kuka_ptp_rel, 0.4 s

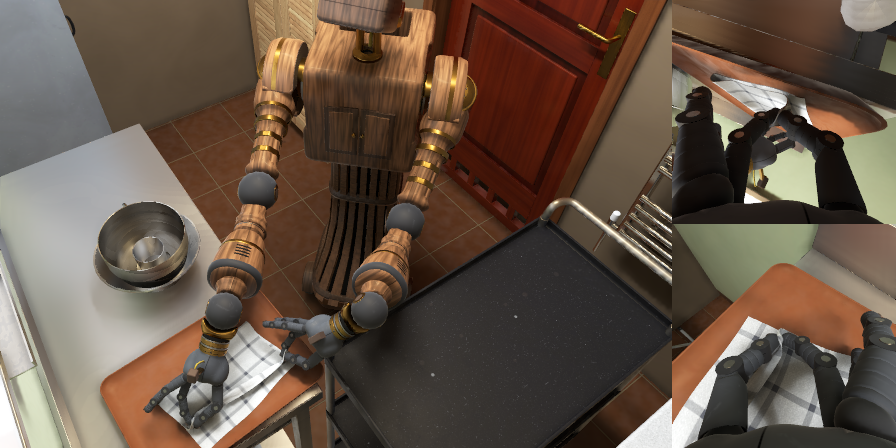R joints 70 -5 26 -18 -48 99, 936 -217 40, 76 -15 -64, -7 -99 15, 0, tips 0 -14 146, 23 88 140, 0 4 148, -23 89 140. L joints 55 -12 55 35 -85 -118, 764 -52 40, 26 -71 -65, 72 59 -36, 0, tips 0 1 142, 23 -85 143, 0 -9 150, -23 -85 143. Torso joints 641. Camera 1288 154 1180, -62 -12 -77, -19 98 0

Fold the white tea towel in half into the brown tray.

R: PTP_REL {A1 -1.53, A2 -0.12, A3 1.05, A4 0.35, A5 2.80, A6 -0.26}
R: GRIP(0.0)
L: PTP_REL {A1 -0.25, A2 0.26, A3 -0.23, A4 -1.12, A5 0.92, A6 2.42}
